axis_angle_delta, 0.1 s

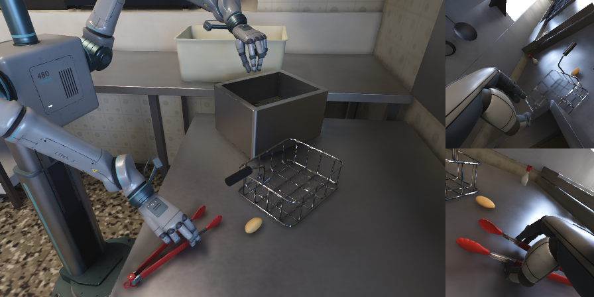R 622 -143 17, 21 22 -95, 94 -31 14, 48, tips 20 19 121, 24 82 123, 6 81 123, -8 29 69, -16 31 60. L 631 291 309, 29 -14 -95, -78 55 -31, 27, tips 15 -27 122, 23 -68 123, 6 -69 123, -8 -31 78, -18 -32 70. Camera 925 -547 592, -36 76 -55, 91 42 -2

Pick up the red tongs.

right position: 0.0 -0.3 -0.5; rotation: -0.85 -0.10 0.52 0.4; gripper: 5.1; thumb: -0.7 -0.3 0.1; index: 0.0 -0.2 0.0; middle: 0.0 0.0 0.0; ring: 0.0 0.1 0.3; little: 0.0 0.1 0.5
left position: 0.1 0.0 -0.1; rotation: 0.60 0.76 0.25 0.1; gripper: 2.7; thumb: 0.0 0.0 0.0; middle: 0.0 -0.1 -0.1; ring: 0.0 0.0 -0.1; little: 0.0 0.0 0.0
